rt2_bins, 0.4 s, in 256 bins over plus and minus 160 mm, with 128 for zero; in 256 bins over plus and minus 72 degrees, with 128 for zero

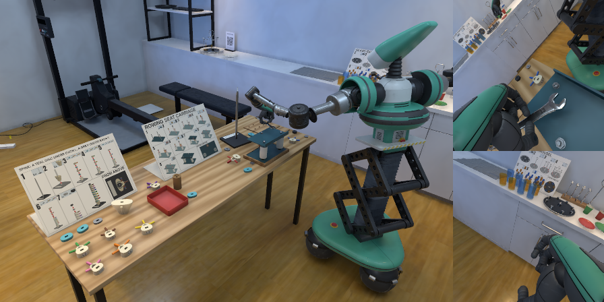R 546 -363 169, 27 22 -94, 64 -77 1, 34, tips 16 13 110, 15 80 110, 6 44 74, -10 40 66, -21 39 60. L 373 521 162, -1 3 -100, -23 97 3, 3, tips 18 -33 107, 18 -58 108, 7 -45 62, -10 -43 56, -22 -42 51. Base. Camera -1167 1261 940, 83 -27 -49, -30 -95 1

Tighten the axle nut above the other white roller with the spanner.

0 128 128 128 128 128 128 165 128 128 128 128 128 128 128 128 128 128 128 128 128 128 128 142 108 109 129 127 134 255 128 128 128 128 128 128 128 128 128 128 128 128 128 128 128 128 128 128
